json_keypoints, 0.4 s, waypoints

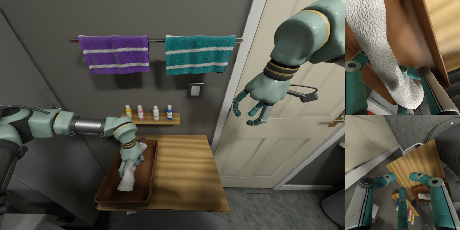R 435 -255 370, 21 0 -98, -48 87 -10, 36, tips 0 -26 147, 22 13 146, -22 13 147. L 436 181 75, 0 0 -100, -1 -100 0, 80, tips 0 -4 140, 60 -36 146, -60 -36 146. Base. Head 0 35. Camera 114 0 598, 82 0 -58, 0 -100 0
{"right": {"points": [409.9, -255.9, 487.2, 448.3, -279.8, 372.6, 421.6, -231.1, 367.1], "thumb": [0.0, -26.1, 146.5], "index": [22.4, 12.9, 146.4], "middle": [-22.3, 13.1, 146.6]}, "left": {"points": [436.4, 180.6, 195.0, 435.8, 131.1, 74.8, 437.1, 231.0, 75.1], "thumb": [0.0, -3.7, 139.9], "index": [60.2, -35.7, 146.2], "middle": [-60.3, -36.1, 146.3]}, "base": [0.0, 0.0, 0.000], "head": [0.000, 0.610]}

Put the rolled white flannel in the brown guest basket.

{"right": {"points": [409.8, -255.8, 487.3, 448.2, -279.6, 372.7, 421.5, -231.0, 367.2], "thumb": [0.0, -26.2, 146.5], "index": [22.4, 13.0, 146.4], "middle": [-22.3, 13.3, 146.5]}, "left": {"points": [436.8, 186.8, 166.9, 436.1, 137.8, 46.7, 437.4, 236.7, 47.1], "thumb": [0.0, -8.0, 136.9], "index": [58.4, -33.3, 146.8], "middle": [-58.5, -33.5, 147.0]}, "head": [-0.002, 0.610]}
